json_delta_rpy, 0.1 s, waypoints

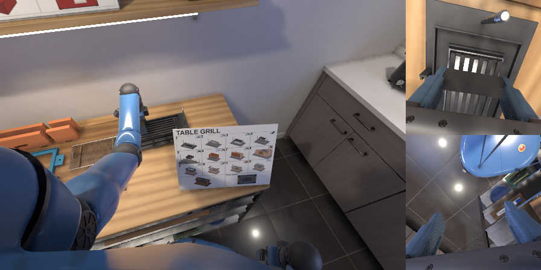R 174 -213 930, 0 0 -100, 0 100 0, 94. L 605 457 950, 0 0 -100, 86 51 0, 80. Base. Camera 101 18 1679, 57 14 -81, 24 -97 0

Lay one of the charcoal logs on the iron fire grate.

{"right": {"position": {"x": 0.2, "y": 0.1, "z": -0.2}, "rotation": {"roll": -0.4, "pitch": -0.1, "yaw": 0.0}}, "left": {"position": {"x": 0.0, "y": 0.0, "z": -18.0}, "grip": 0.79}, "base": {"forward": 0.2, "left": -0.3, "turn_left": 0.0}}
